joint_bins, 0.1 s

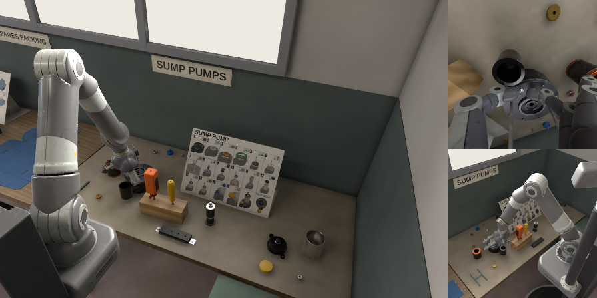R joints -28 34 -9 121 7 16 -56, 536 164 81, 20 3 -98, 45 88 12, 13, tips 0 -19 158, 30 115 165, 0 17 161, -30 115 165. Torso joints 787. Base. Camera -296 -571 1029, 76 28 -59, 37 -93 4

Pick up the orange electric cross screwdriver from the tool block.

128 128 128 128 128 128 128 22 128 128 128 128 129 127 128 128 128 128 130 126 128 128 128 128
